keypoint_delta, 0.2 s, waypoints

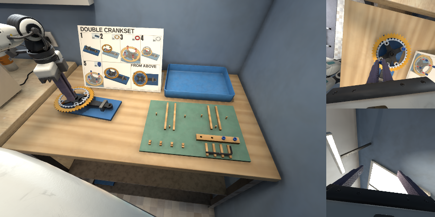R 134 -524 206, -41 -32 85, 15 90 41, 128. L -382 399 428, -1 100 0, -25 0 97, 12. Base. Head 22 48. Camera 1359, 0 74 67, 100 0 0

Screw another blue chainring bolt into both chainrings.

R500500500 L500512501501500495499500505 B500500500
